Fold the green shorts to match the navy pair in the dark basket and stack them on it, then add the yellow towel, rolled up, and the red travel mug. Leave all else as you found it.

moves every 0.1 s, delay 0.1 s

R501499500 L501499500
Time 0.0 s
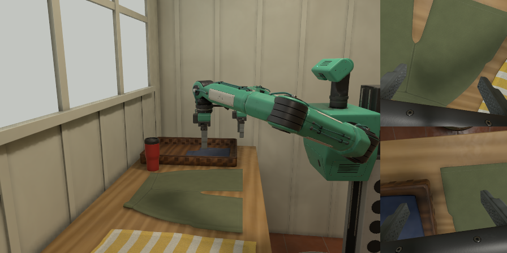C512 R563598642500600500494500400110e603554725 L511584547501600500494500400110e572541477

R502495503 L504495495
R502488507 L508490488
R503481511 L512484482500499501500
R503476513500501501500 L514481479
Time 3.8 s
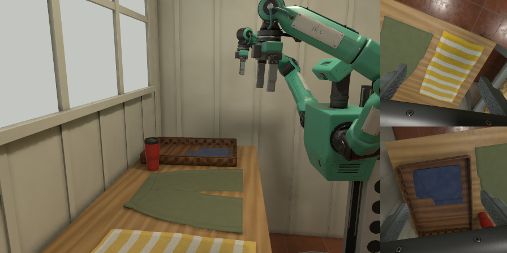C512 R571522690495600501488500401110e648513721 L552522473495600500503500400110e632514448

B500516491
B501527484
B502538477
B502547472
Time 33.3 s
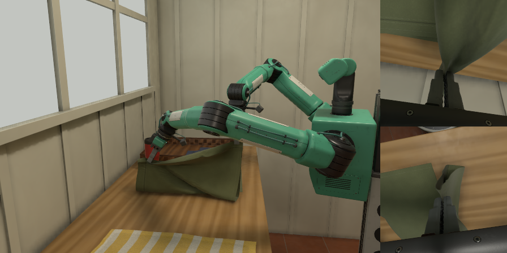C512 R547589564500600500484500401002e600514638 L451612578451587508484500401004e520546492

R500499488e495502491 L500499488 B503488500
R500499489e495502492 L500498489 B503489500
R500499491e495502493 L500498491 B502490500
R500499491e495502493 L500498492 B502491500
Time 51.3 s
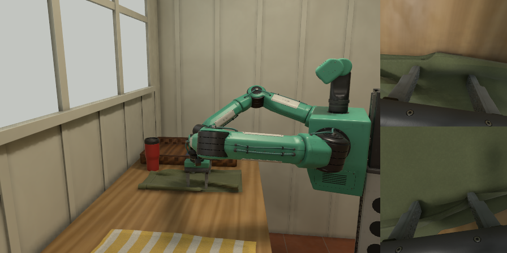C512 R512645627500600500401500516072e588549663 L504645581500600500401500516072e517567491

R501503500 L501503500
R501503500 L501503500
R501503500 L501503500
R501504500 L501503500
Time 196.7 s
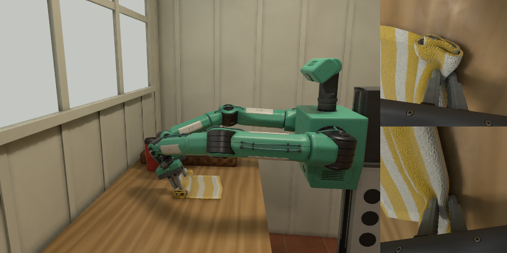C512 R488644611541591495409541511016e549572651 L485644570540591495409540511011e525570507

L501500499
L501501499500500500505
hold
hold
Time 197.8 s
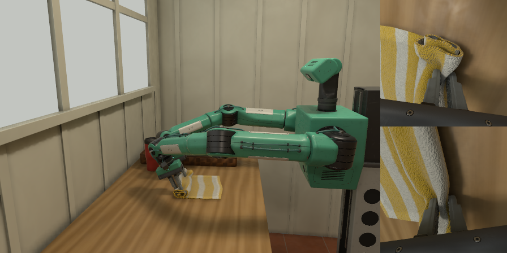C512 R488644611538592495408539511016e550570653 L485643570538592496408538511011e525569505

R502496501501500508500 L502496500501500508500e501490492
R502495500501500508500 L502496499501500509500e501487492
R503495501501500509500 L503496499500500509500e502488491
R503495501501500510500 L504495499501500509500
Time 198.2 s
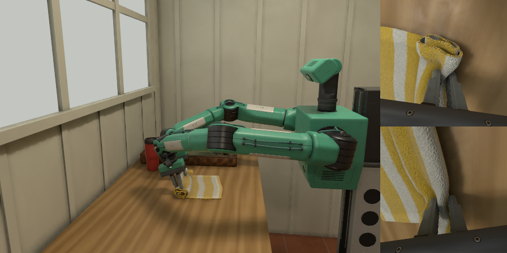C512 R488642611528596497405528511015e552564659 L485642570527596497404528511011e526563500

R504495500501500510500 L504495499501501509500
R504494500501500510500 L504495499501501510500
R504494500501500511505 L505495499501500511500
R505495500501500511500 L506495499501500511500
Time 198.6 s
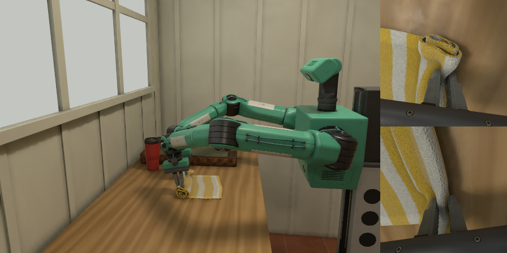C512 R490640611514599499402514511015e556558665 L486640570514599499402514512010e528558494

R506495500501500511500 L506495499501500511505
R506495500501500511500 L507496499501500511500e504487493
R507495500501500512500 L508496499501500511500e505485493
R510495499501500512500 L511495498501500512500
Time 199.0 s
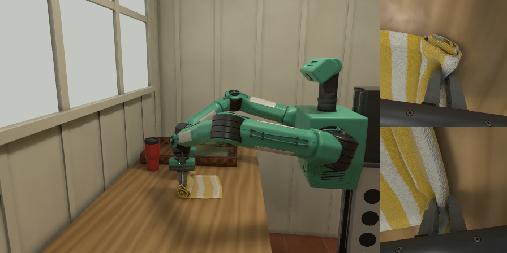C512 R492639611497600500401497511015e560552670 L489639570497600501401497512010e530552489

R512495500502500512500 L513495498501500512500
R513496499502500512500 L514496498501500512500
R513496499501501512500 L514497498501500511500
R514498499501501512500 L514499498501500511500
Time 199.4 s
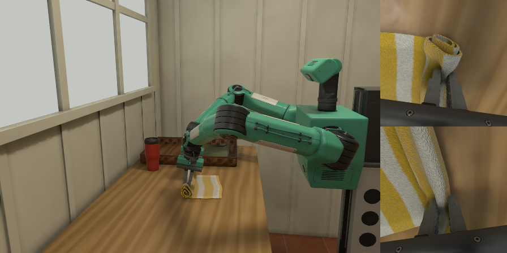C512 R496637610482598503402481511015e563547674 L493637569482598502402482511010e532547486

R513499499501500512500 L514499498501500511500
R513500500501500511500 L514500498501500511500e504489502
R513500499501500511500e505490500 L513500498501500511500
R513500499501500511500e503493499 L513500498500500511500
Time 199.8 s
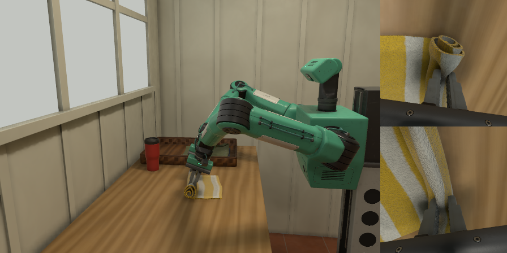C512 R502637610463593504408463511014e568541676 L499637569464593505408464511010e534541485

R512499499502500511500e502504506 L513500498500500511500
R511500500502500510500e500514511 L512501499501500510500
R510501500501500510500 L511501499501500510500
R509502500501500510500 L510501498500500509500
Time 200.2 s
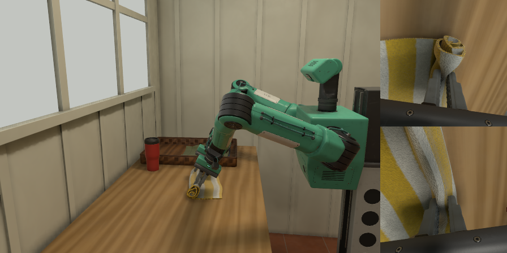C512 R506638609450586506414449510014e568544679 L504637568450586507414449510010e535539486

R510503499501500509500 L510503497500500509500
R509503499501501508500 L509504497500500508500
R508504500501501508505 L508504498500500508500
R507504500501500508500 L507504499500500507500
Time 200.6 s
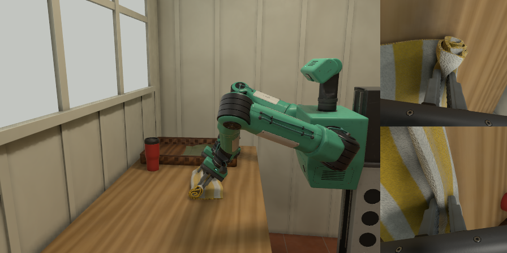C512 R510639609439579507422439509014e568546680 L507639568439579507421439510010e534541488

R507504500501500507500 L507504499500500506500e495513503
L505502499500500504500
hold
hold
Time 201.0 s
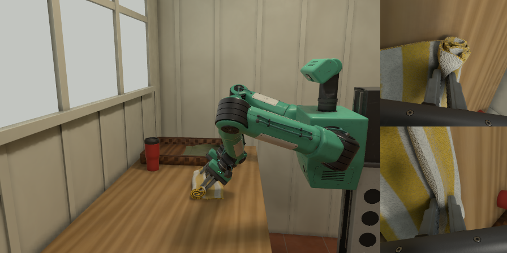C512 R512640609433574508426433509014e567549680 L509640567434575508426433509010e533544489

hold
R499497501500500500540 L498498499500499500540
R497496501 L496496499500499500540
R497496500 L497496500500500500531
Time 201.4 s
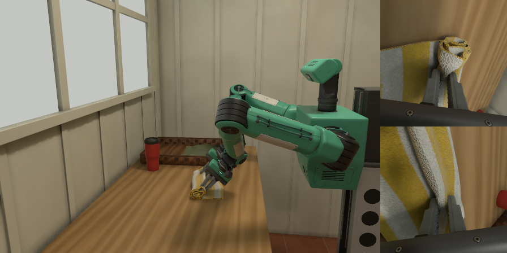C512 R511640609433574508426433509031e567548680 L509640567434574508426433509034e533543488

R501498499 L501498500
R509498499500500498500e500497497 L509499499500500498500
R517498498500500496500e502493499 L517498498499500496500
R521497498500500494500 L521496498499500494500
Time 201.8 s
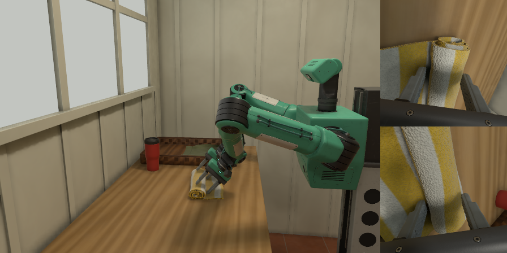C512 R513639609435575508425434509054e568546680 L510639567435576508425435509054e533542488

R520497498499500494500 L520496498500500494500
R516495499499500493500 L516496498500499494500
R512495499500500493500 L512496498499499493500
R506494499500500492500 L507494499499500492500
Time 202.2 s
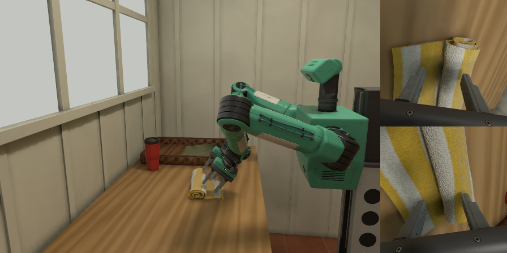C512 R520638608442581507419442509054e570544681 L518638566442581507419442509054e534540486

R502492499499500491500 L502492500499500491500
R500489500499500490500e505489499 L500489500499500491500
R500488500499500490500e505488499 L499487500499500491500
R499485499499500490500 L499486500500500490500
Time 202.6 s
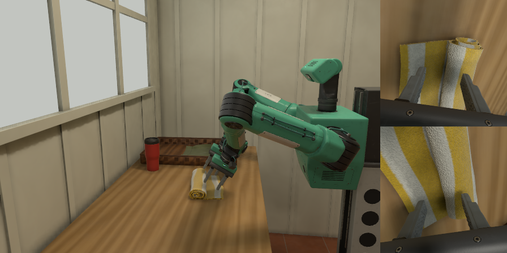C512 R521634608454588506412453510054e572539681 L518634566453588505412453510054e536537483

R499485499499500490500 L499486500500500490500
R498486500499500490500 L498487500499500490500
R498489500499500490500 L498489501499500489500e502498497
R498492500499500489500 L497492501499500489500
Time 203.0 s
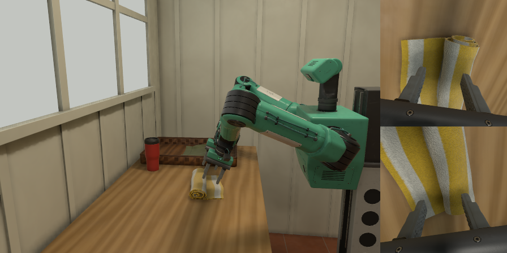C512 R520629608465594504407465511054e574537682 L517629566465594504407465511054e537536480

R498495500499500489500 L497495500499500490500
R496498500499500490500 L496498500499500490500
R495499500499500490500 L495499500499500490500
R494500501499500489500 L494500501499500490500
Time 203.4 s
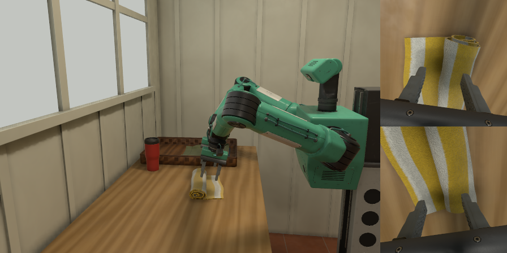C512 R519627608480598502403480511054e572538681 L516627566480598502403480511054e537537479

R493500501499500490500 L493500501499500490500
R491499501499500490500 L492499501499500490500
R491500501499500490500 L491500500499500490500
R490500501499500490500 L490500501499500490500
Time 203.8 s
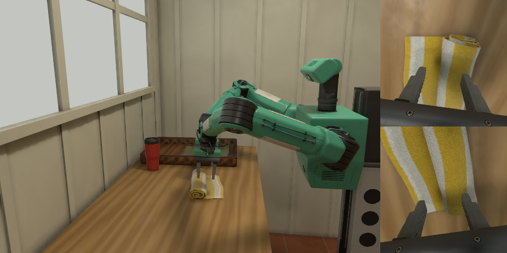C512 R515627608498600500401498511054e568544679 L512627567498600500401498511054e534543480

R489501501499500491500 L489501501499500491500
R489501501499500492500 L489501501499500492500
R489501501499500492500 L489501501499500492500e494510511
R489501501500500492500 L489500501499500492500e494509512
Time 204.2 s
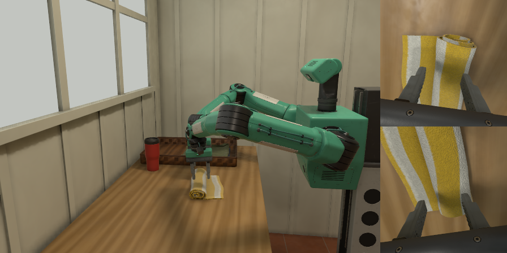C512 R510628609510600499401510511054e565547676 L508628567510599499401510511054e532547483

R489501501500500492500 L489501501499500492500e494511512
R488502501499500492500 L489502501499500492500
R489502501499500493500 L490502501500500493500
hold
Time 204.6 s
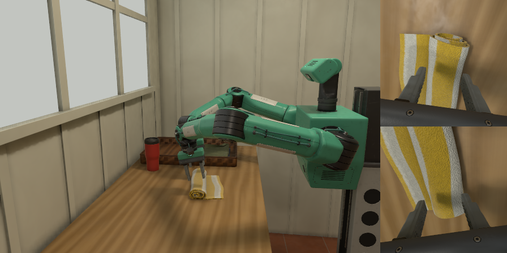C512 R504629610523597497403524511054e560553670 L502629568524597497404524511054e530552488

R499499500500500499500
hold
L501499500
R501501500 L500501500499500499500
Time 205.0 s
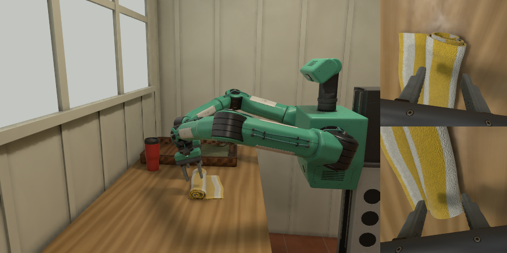C512 R503629610526597497404526511054e559553669 L501629568525597497404526511054e530553488

R500504500500500497500 L500504500499500497500
R500508500500500494500 L499508501499500495500
R499511500500500493500 L499511500499500493500
R500514500499501492500 L499513500499500492500
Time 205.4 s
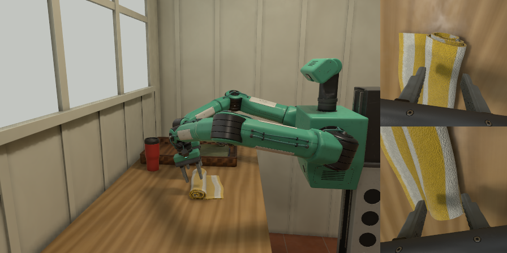C512 R503632610531595497406531511054e557557667 L501632568531595496406531511054e528557491

R501515500499501491500e490517485 L500514500499500491500
R501515500499500491500 L500515501499500491500
R501514499500500494500 L501515500499500494500e496515513
R502515500 L501514499e498510507
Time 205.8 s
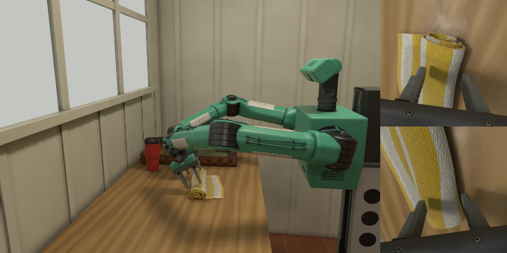C512 R502637610541591495410542511054e554562663 L500637568542591495410542510054e527562495

R502512500 L502511500e499507504
R502510500 L503510500
R502506500
L501501500
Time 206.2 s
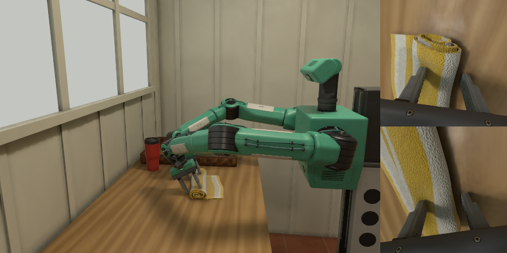C512 R503644610544590495411544511054e553566662 L501644568544590494411544510054e526566496

hold
hold
R501499500500500500495 L501500500501500500495
hold
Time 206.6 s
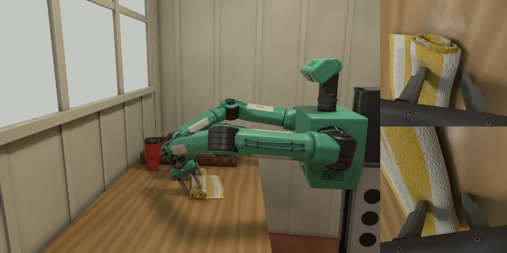C512 R503644610544590495411544511049e553566662 L501644568544590494411544510049e526566496

R501499500500500500495 L501499500500500500495
hold
R501500500500500501495 L501499500500500500495
hold
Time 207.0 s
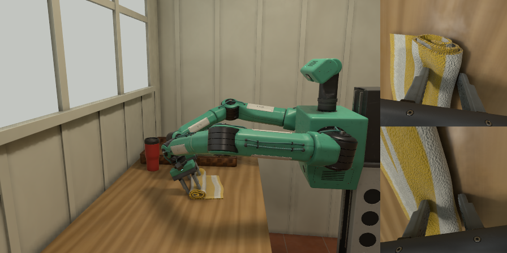C512 R503644610544590495411544511040e553566662 L501644568544590495411544510040e526566496

R500499500500499500495 L500500500500500500495
hold
R501500500500500500495 L501500500500500501495
hold
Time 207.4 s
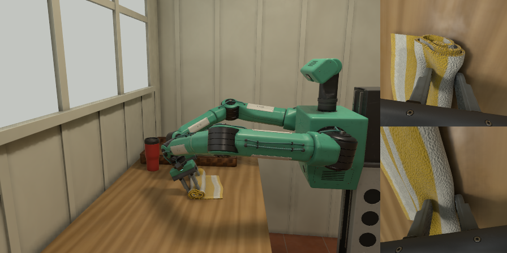C512 R503644610544590495411544511030e553566662 L501644568544590495411544510031e526566496

R501500500500500501495 L501499499500500500495
L501500499500500500500
R501500501500500500495 L501500500500500500495
hold
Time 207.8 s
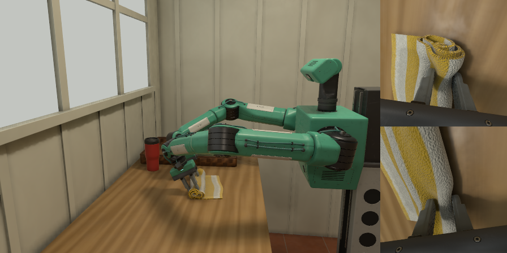C512 R503644610543590495411544511022e553566662 L501643568544590495411544510024e526566496

R501500500500500500495 L501500500500500501495
R501500500
R501500500500500500495 L501500499500500500495
hold
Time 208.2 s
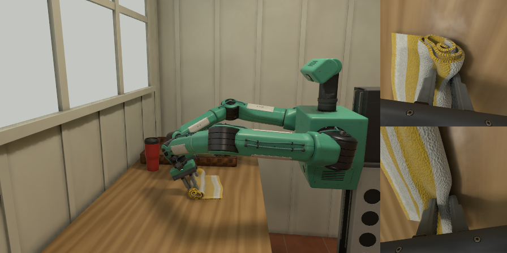C512 R503643610544590495411544511016e553566662 L501643568544590495411544510020e526566496

R501501500500500500495
hold
L501501499500500500495
hold
R501500500500500501496
R501500500500500501505
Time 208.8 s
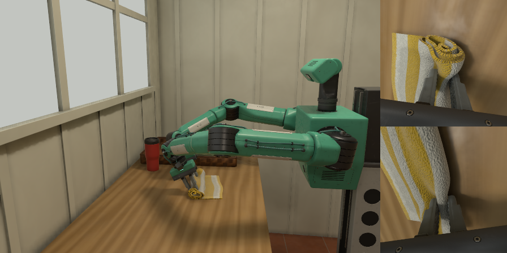C512 R503643610544590495411544511014e553566662 L501643568544590495411544510019e526566496

hold
hold
R503495500501500504500 L502494499500501505500
R505488500501500508500 L504488499500501509500
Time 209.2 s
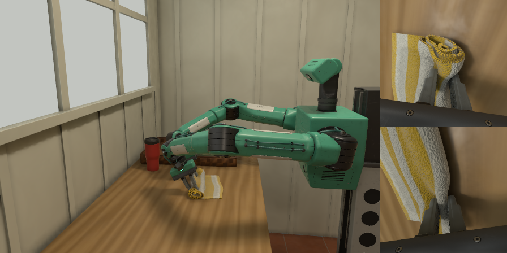C512 R503643610543590495411543511014e554565663 L501643568544590495411544510019e526565495

R506483500501500511500 L505483499501501511505
R505481500501500511500 L505481499501501511500e506479488
R504479499501499512505 L504479500501501512500e507475490
R502478500501500512500 L502478500501500512505
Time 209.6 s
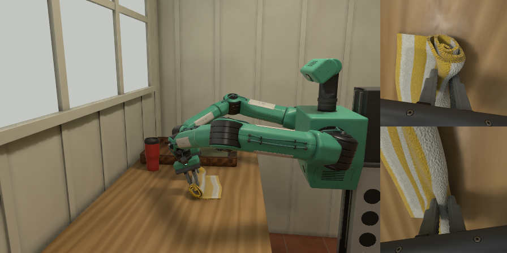C512 R505636609529596497405529512013e558556669 L502636568528596496405529511018e529555490

R501476500501500510500 L501476500501500511500
R500475500501500508500 L499475500501500509500
R498473500501499508500 L497473500501500508500
R496472500501499508500e508481502 L496472500501500508500e507482497
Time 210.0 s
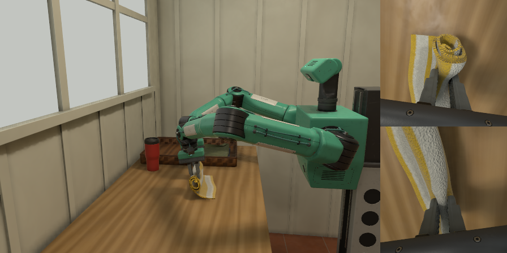C512 R505628609516599498402516511013e562550672 L502628568515599497402515512018e531549487

R495470500501500508500 L495471500501500508500e507481499
R494470500501500509500 L493471501501499509500
R492471501501499509500 L491472501501499509500
R492474501500499509500 L490474501500500509500
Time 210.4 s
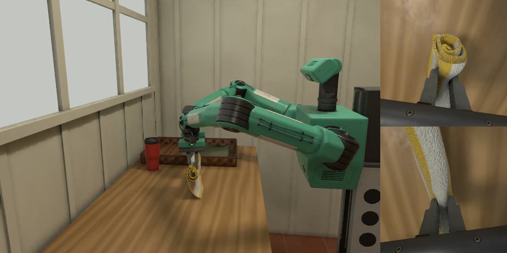C512 R502615610502600500401502511013e566540673 L499615569502600500401502511017e535539484

R491476501500500508500 L489476501500500508500
R490478502501500507500 L489478502501500508500
R489480503501499505500 L488480503501500506500e503491506
R487482503500499504500 L486481504500500504500
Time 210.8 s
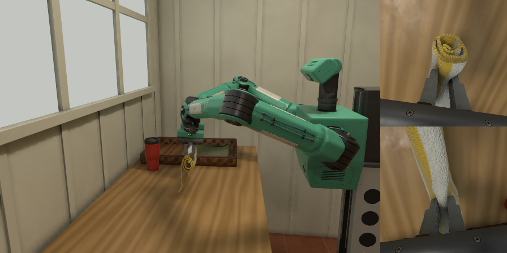C512 R497605611492600501401491510013e569536674 L494605569491600501401491511017e537535485

R484483505500500503500 L484482506500500503500
R482483507500500503500 L483484508500500502500
R482485508 L482486508500499502500
R482487509501499502500 L481487509500499503500
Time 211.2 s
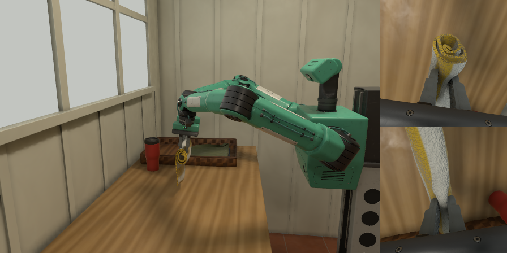C512 R490598613488599501401488509013e568535672 L487598572488599500401488510017e537534490

R481489509501499503500e495500491 L481488509e497501518
R481489509 L481489509501500503500e497501518
R482490509500500502500 L481490508e496503518
R482492508500500502500 L482492508500500502500e496505519
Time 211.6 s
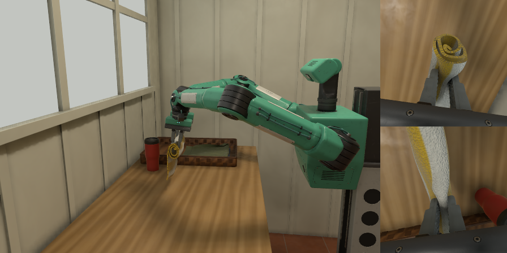C512 R482594617485599502401485508013e567535669 L478594576484599501402484509017e536534497

R482494508500500502500 L483494508500500502500e496505519
R485495507500500502500 L485495508500500503500
R492496504 L492496504
hold
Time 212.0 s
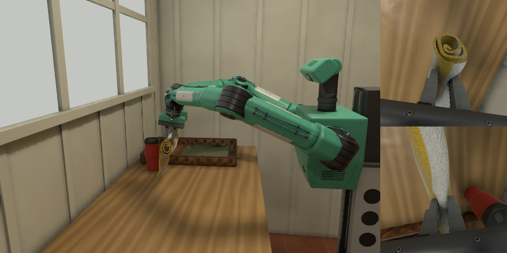C512 R475592620483599501402483508013e565536667 L472592580483598501402483509017e535534502

L501498499
hold
hold
hold
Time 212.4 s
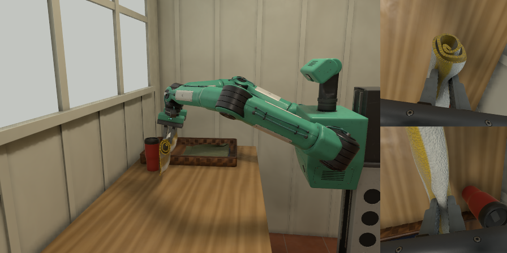C512 R474591621483598502402483508013e565536667 L471591580482598501402482509017e535534502

hold
hold
hold
R501499500
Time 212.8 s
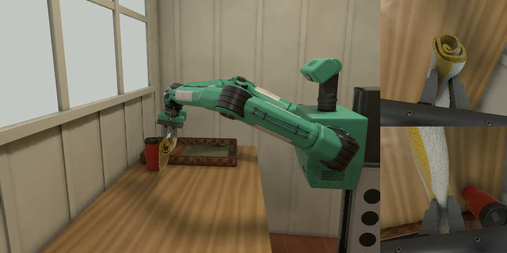C512 R474591621483598502402483508013e565536667 L471591580482598501402482509017e535534502

hold
hold
hold
hold
